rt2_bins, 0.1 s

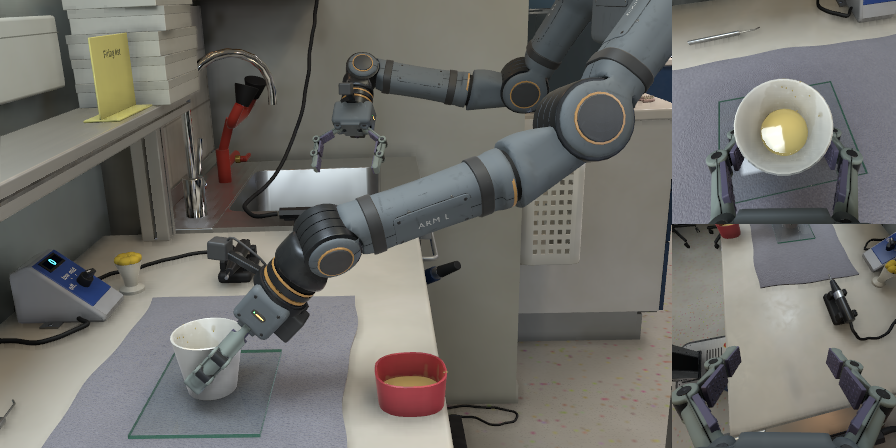R 553 -185 151, 15 66 -73, 97 -23 0, 106. L 698 360 40, 68 -11 -73, -17 -99 0, 76. Camera 478 1136 462, 7 -95 -30, -100 -6 -5

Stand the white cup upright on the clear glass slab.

0 128 128 128 128 128 128 1 128 128 128 128 128 128 2
